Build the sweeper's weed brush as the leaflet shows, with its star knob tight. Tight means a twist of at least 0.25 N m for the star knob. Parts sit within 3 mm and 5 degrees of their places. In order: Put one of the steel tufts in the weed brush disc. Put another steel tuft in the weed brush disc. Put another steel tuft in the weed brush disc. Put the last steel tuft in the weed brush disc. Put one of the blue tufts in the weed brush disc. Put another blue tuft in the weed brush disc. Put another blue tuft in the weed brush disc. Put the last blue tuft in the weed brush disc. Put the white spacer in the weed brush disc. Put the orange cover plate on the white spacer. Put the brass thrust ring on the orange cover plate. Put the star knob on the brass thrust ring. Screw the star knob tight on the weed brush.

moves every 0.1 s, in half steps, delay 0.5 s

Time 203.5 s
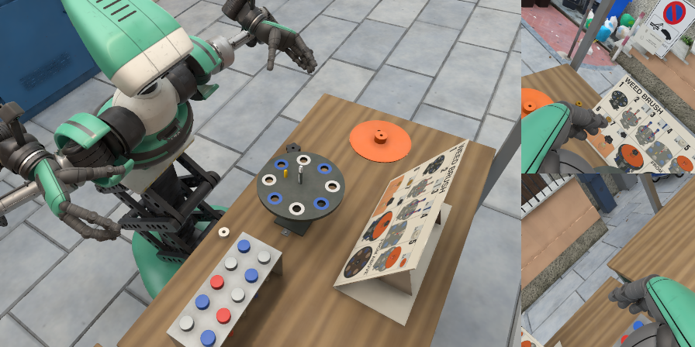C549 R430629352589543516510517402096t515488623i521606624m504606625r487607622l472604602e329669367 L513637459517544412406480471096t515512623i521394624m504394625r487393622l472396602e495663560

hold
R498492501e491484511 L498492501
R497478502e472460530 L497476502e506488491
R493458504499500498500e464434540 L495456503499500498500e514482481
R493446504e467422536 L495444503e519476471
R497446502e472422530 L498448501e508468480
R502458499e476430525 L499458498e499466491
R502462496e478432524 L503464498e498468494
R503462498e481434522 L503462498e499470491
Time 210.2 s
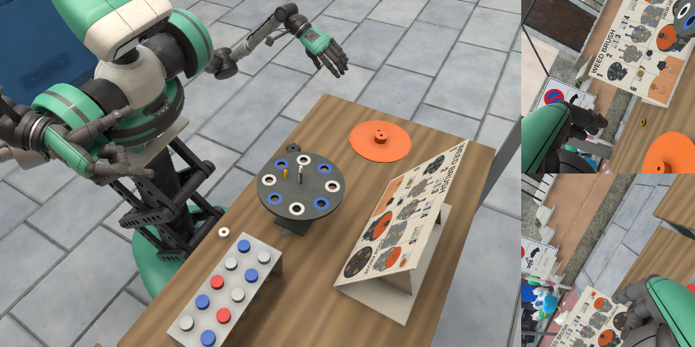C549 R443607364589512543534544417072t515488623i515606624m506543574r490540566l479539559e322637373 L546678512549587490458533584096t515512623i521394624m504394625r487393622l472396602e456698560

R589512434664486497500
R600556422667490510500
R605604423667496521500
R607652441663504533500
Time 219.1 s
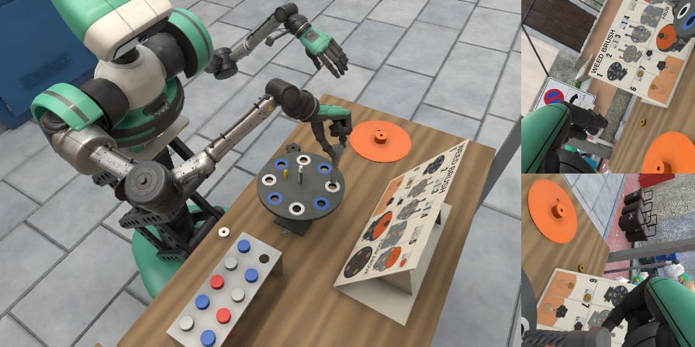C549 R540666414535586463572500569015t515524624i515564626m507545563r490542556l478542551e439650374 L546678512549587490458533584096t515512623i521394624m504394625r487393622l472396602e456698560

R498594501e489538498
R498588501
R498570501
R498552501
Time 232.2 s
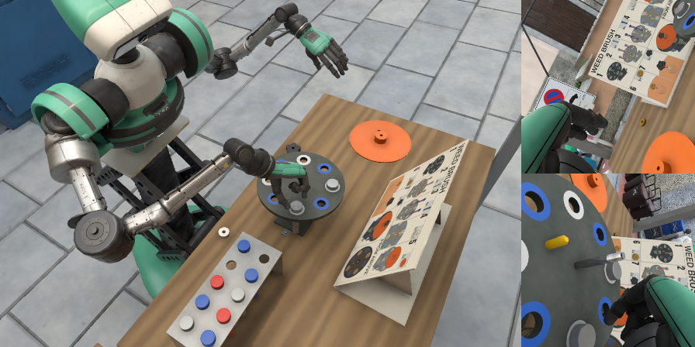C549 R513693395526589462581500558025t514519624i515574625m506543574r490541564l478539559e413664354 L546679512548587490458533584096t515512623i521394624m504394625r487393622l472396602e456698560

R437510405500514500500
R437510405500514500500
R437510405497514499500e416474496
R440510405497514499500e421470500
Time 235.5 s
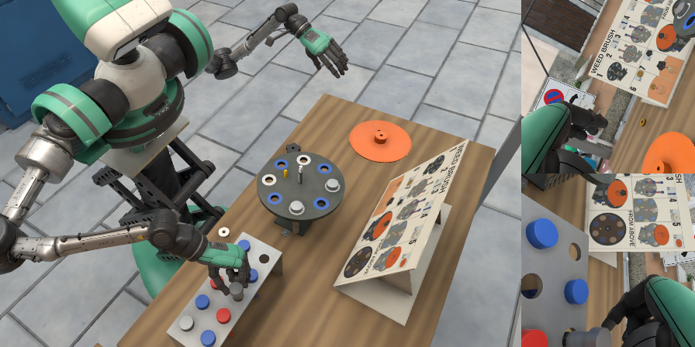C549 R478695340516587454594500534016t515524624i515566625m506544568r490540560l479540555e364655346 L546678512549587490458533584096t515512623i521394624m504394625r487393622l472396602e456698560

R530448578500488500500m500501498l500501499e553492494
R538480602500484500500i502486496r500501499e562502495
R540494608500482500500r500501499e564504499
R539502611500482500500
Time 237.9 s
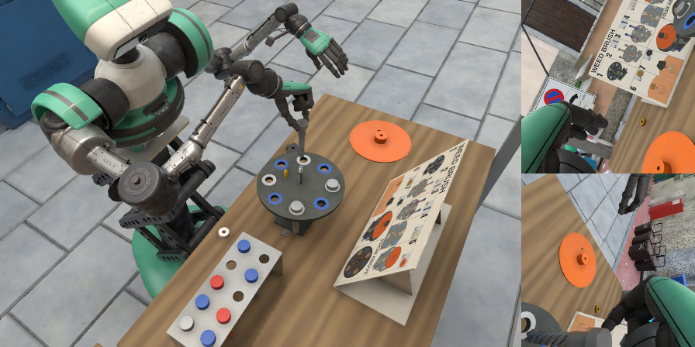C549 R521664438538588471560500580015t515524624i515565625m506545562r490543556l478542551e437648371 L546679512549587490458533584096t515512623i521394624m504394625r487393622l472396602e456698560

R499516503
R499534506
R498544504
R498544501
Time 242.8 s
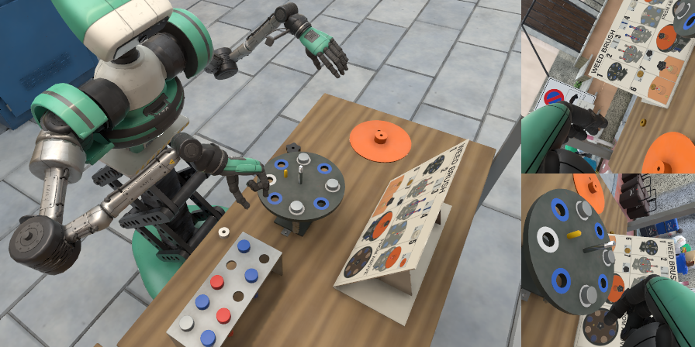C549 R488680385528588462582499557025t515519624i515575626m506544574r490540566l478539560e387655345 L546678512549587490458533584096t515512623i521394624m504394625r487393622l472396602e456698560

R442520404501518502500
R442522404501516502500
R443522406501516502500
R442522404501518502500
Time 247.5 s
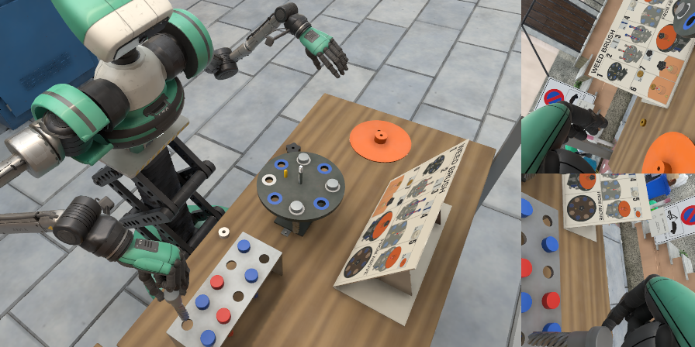C549 R451667327511589457597499524015t515525624i515566625m507544563r490541557l479540552e343642354 L546678512549587490458533584096t515512623i521394624m504394625r487393622l472396602e456698560

R549500604502480499500
R549500604500482500500
R549502604500482500500
R549500604500482500500
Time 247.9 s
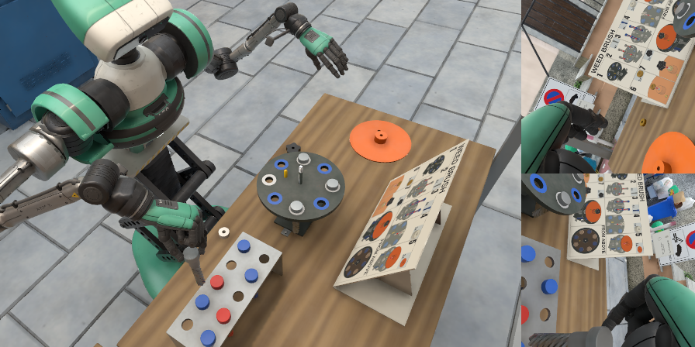C549 R459662343515589458594500534015t515525624i515566625m507545563r490542556l478541551e352645349 L546678512549587490458533584096t515512623i521394624m504394625r487393622l472396602e456699560

R549500604502480499500e599508497
R548500605502480499500e598504503
R548500602502482499500e600502510
R547500603500482500500e602502517
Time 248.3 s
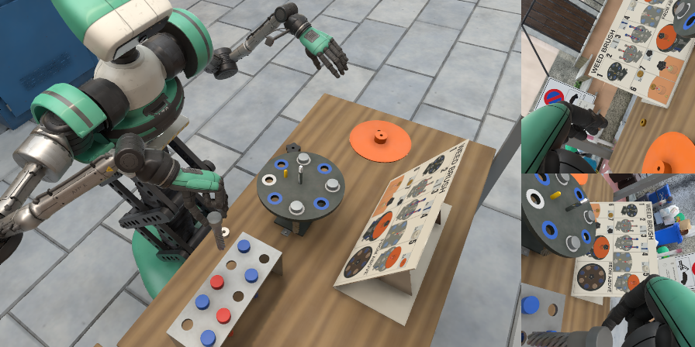C549 R470663366521590461588500547015t515525624i515566625m507545563r490543555l478542551e366648345 L546678512549587490458533584096t515512623i521394624m504394625r487393622l472396602e456698560

R549500604500482500500e602500524
R548500602502480499500e597498532
R547500601502482499500e591496536
R539504585502484499500
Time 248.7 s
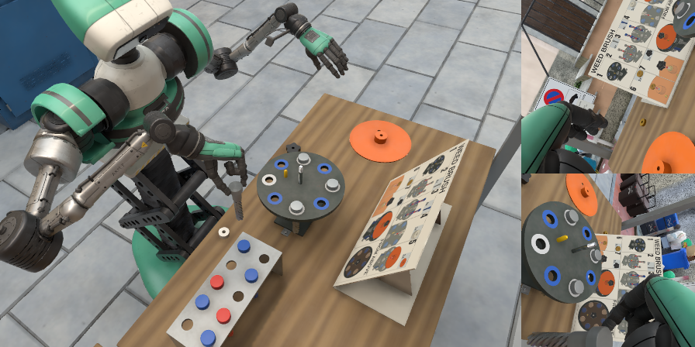C549 R479663385525590464582500557015t515525624i515566625m507545563r490543555l478542551e386650344 L546678512549587490458533584096t515512623i521394624m504394625r487393622l472396602e456698560

R527506563500488500500
R516506535
R505504516
hold
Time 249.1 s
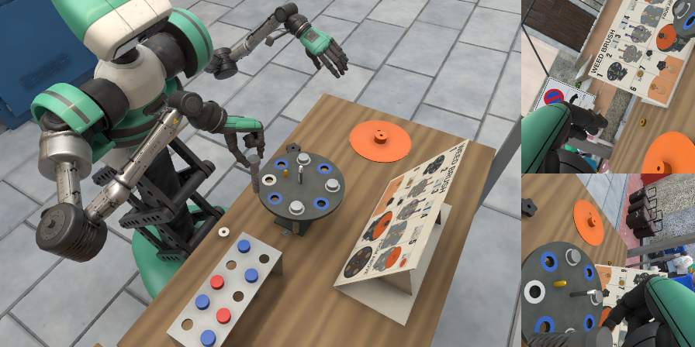C549 R490663408529590468574500568015t515525624i515566625m507545563r490543555l478542551e406650349 L546678512549587490458533584096t515512623i521394624m504394625r487393622l472396602e456698560

R500498500501498497500
hold
hold
R500518500
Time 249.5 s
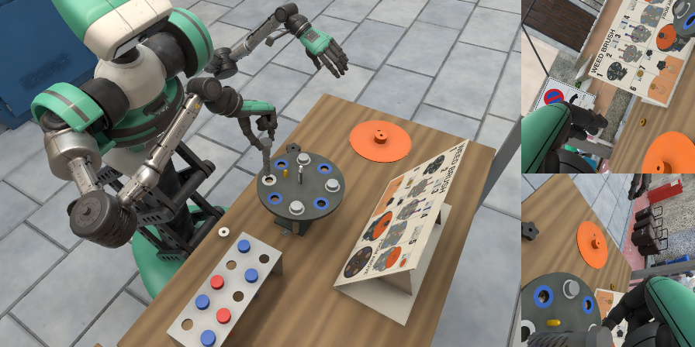C549 R497665422532590470568500574015t515525624i515566625m507545563r490543555l478542551e418649355 L546679512549587490458533584096t515512623i521394624m504394625r487393622l472396602e456698560

R501538502
R501546502
R500536500
R500520500
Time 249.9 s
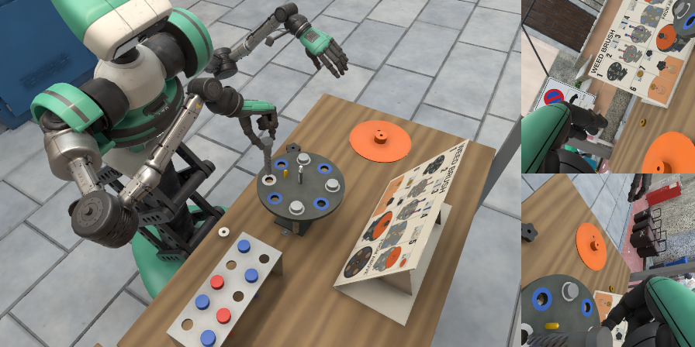C549 R497665422533590471567499574015t515525624i515566625m507545563r490543555l478542551e418650355 L546678512549587490458533584096t515512623i521394624m504394625r487393622l472396602e456698560

hold
hold
hold
hold
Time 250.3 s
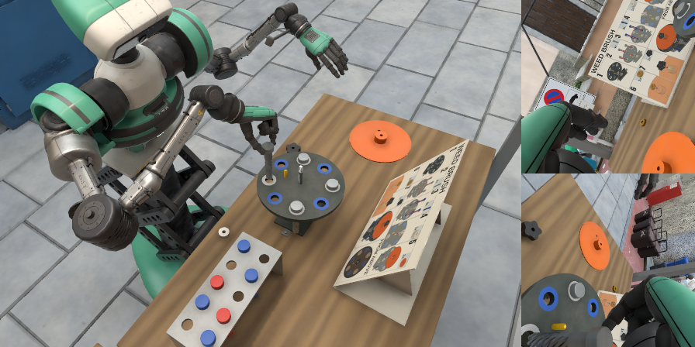C549 R497671422533590471567499574015t515525624i515566625m507545563r490543555l478542551e418653355 L546678512549587490458533584096t515512623i521394624m504394625r487393622l472396602e456698560

R497522499
R497546499
R496570501
R496578501
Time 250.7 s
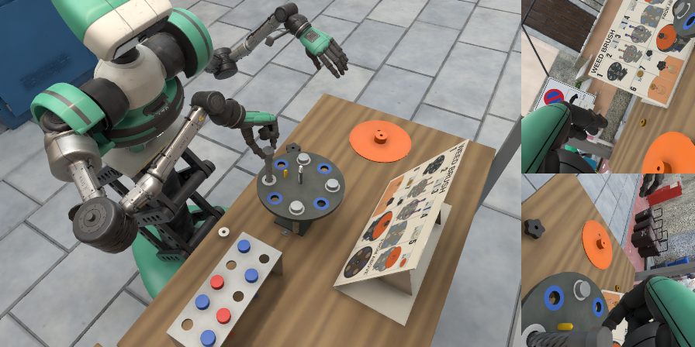C549 R498674422533590471567499574015t515525624i515566625m507545563r490543555l478542551e417654354 L546678512549587490458533584096t515512623i521394624m504394625r487393622l472396602e456698560

R496582501501500502500
R497574502e486526497
R497558502e490520499
R498542501
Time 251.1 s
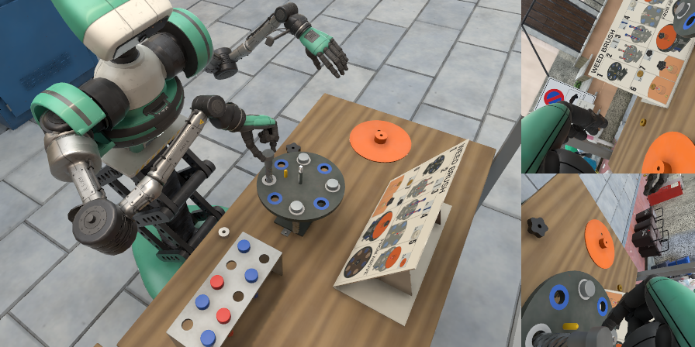C549 R497676422533590471567500574015t515525624i515566625m507545563r490543555l478542551e416656354 L546678512549587490458533584096t515512623i521394624m504394625r487393622l472396602e456698560

R498522501
hold
hold
hold
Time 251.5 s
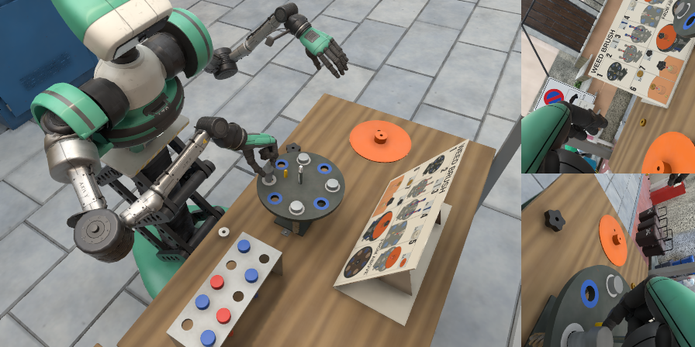C549 R497694422532590471567500574015t515525624i515566625m507545563r490543555l478542551e413663354 L546678512549587490458533584096t515512623i521394624m504394625r487393622l472396602e456698560

Rt502511498i502489497
Rt501504499i501496499
R498498501t500499500i500501500
Rt500499500i500501500
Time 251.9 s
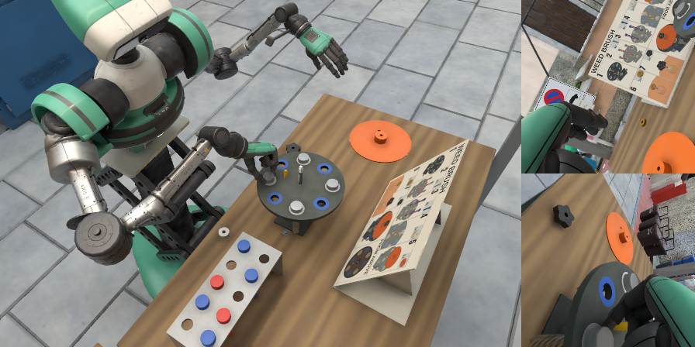C549 R497700422532590471567500574015t514525624i515566625m507545563r490543555l478542551e412666354 L546678512549587490458533584096t515512623i521394624m504394625r487393622l472396602e456698560

Rt500498500i500501500
Rt500498500i500502500
Rt500495500i500507500m500499502r500499501l500499501
Rm500499505r500499502l500500503
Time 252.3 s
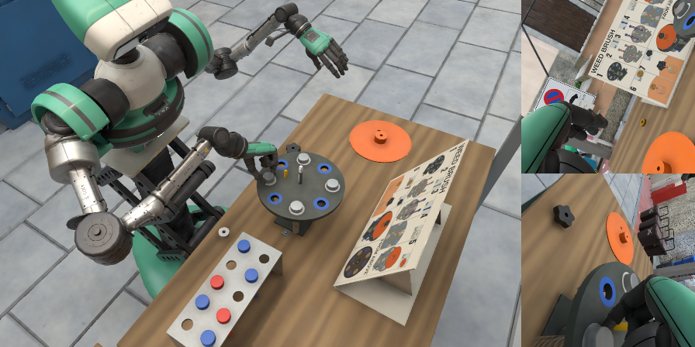C549 R497700422532590471567500574015t514525624i515566626m507545563r490543555l478542551e412666354 L546678512549587490458533584096t515512623i521394624m504394625r487393622l472396602e456698560

Rt501498500i500504500m500498507r500498506l500499504
Rm500499507r500499504l501498506
R500496500m500500506r500499506
R500476500r500499505l500500502
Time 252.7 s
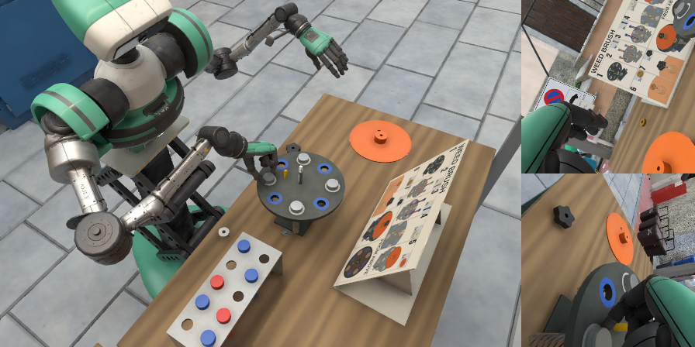C549 R497700422532590471567500574019t514523624i515568626m507545563r490543555l478542551e412666354 L546678512549587490458533584096t515512623i521394624m504394625r487393622l472396602e456698560

R498454494r500499503l500500502
R490446471499506498500r500500502
R482456440499514498500
R472480413497520499500r500500501l501499501
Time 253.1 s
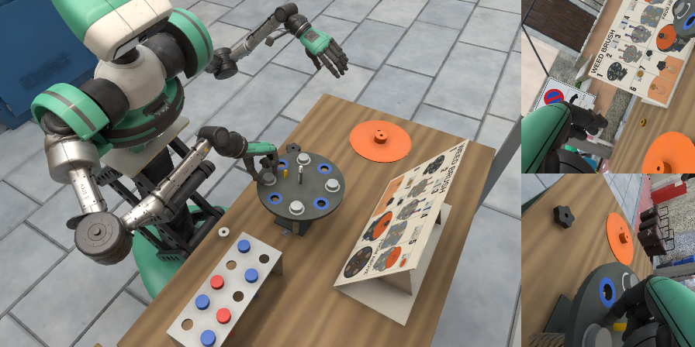C549 R497700422532590471567500574024t515519624i515575626m507543570r490541560l478540556e412666354 L546678512549587490458533584096t515512623i521394624m504394625r487393622l472396602e456698560

R468498401497520499500
R467510395496522498500
R467512395496522498500m499500501
R467514395496522498500e412482484
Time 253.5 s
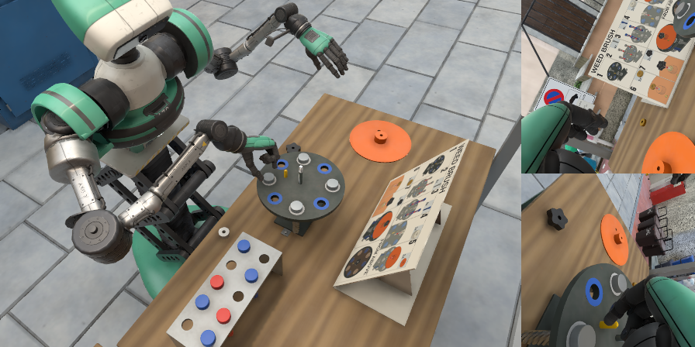C549 R496693421532590470568500573025t515519624i515575626m507543573r490540565l478540559e411663353 L546678512549587490458533584096t515512623i521394624m504394625r487393622l472396602e456698560

R468514397497522499500
R467518399497522499500
R471524409497520499500
R480540437497514499500
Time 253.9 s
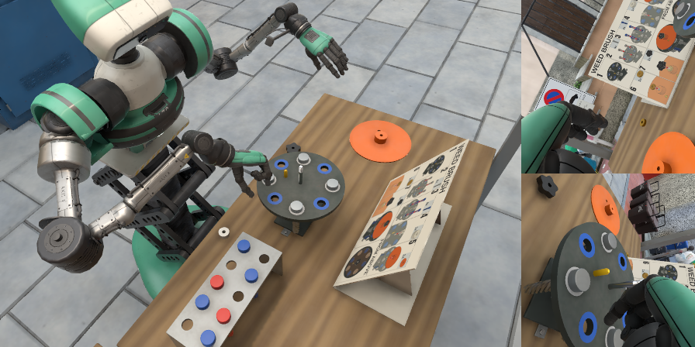C549 R491690404529589466576500565025t515519624i515575626m507543574r490540566l479539560e396661347 L546678512549587490458533584096t515512623i521394624m504394625r487393622l472396602e456698560

R490554466499508498500
R497556488
R498548497
R498530501
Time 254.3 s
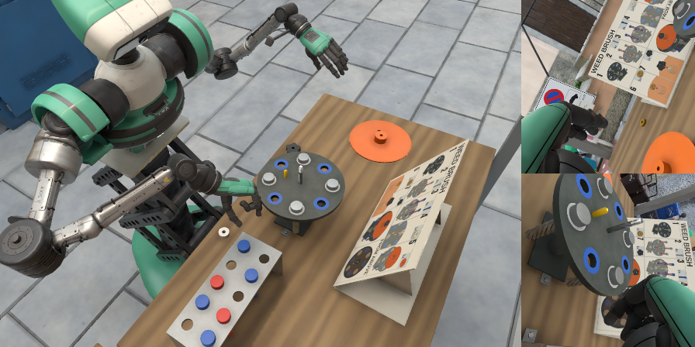C549 R483694381524588459586500551025t515519624i515575626m506543574r490540566l479539560e379658345 L546678512549587490458533584096t515512623i521394624m504394625r487393622l472396602e456699560

hold
hold
hold
R503504501t500502500i500496499
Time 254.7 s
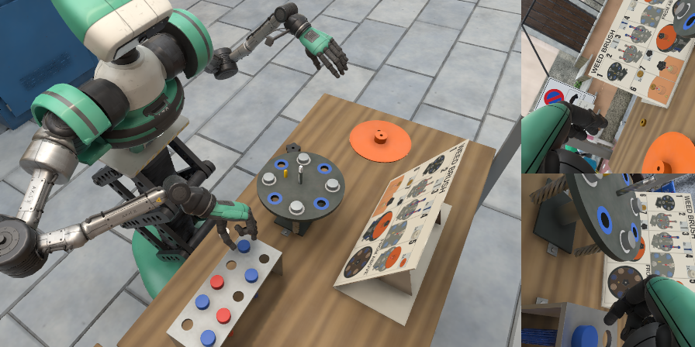C549 R480703371522587457590500545025t515519624i515575626m506543574r490540566l479539560e372659345 L546678512549587490458533584096t515512623i521394624m504394625r487393622l472396602e456699560

R504504499t500505500i500494500
R504504499
Ri500495500
Rt501504500i501493500
Rt501504500
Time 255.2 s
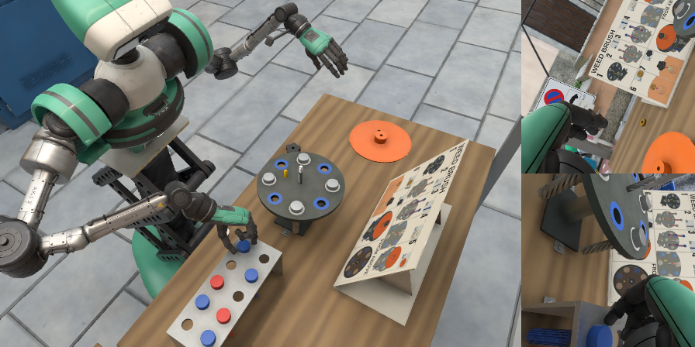C549 R480707371522587456590499545024t515519624i515574626m506543574r490540566l479539560e372660345 L546678512549587490458533584096t515512623i521394624m504394625r487393622l472396602e456698560

Rt501504500i501493500
R499506498t501499500i501492499
Ri501491499
Rt501504499i501493498
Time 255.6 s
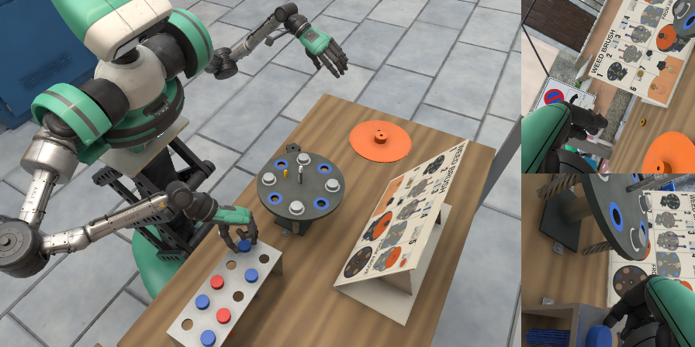C549 R481707372523587456589499545019t514523624i515571626m506543574r490540566l479539560e373660345 L546678512549587490458533584096t515512623i521394624m504394625r487393622l472396602e456698560

Rt501511498i501489497m500500498r500500498l500501498
Rt502517496i503485495m501500497r500500497l501500497
Rt502517496i502484495r500500497l501500497
R499502498m500500497r500500497l501500497
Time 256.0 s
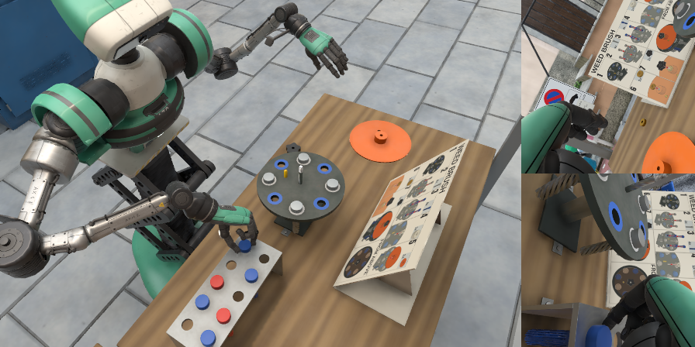C549 R481707372523587456589499545016t514524625i515568626m506543574r490540566l479539560e373660345 L546678512549587490458533584096t515512623i521394624m504394625r487393622l472396602e456699560

R499480498m500500497r500500497
R499454498m500500497r500500497l500500498
R500420500t501513497i502487496m500500497r500500497l500500498
R500400500t501509498i501491498m500500497l500500498
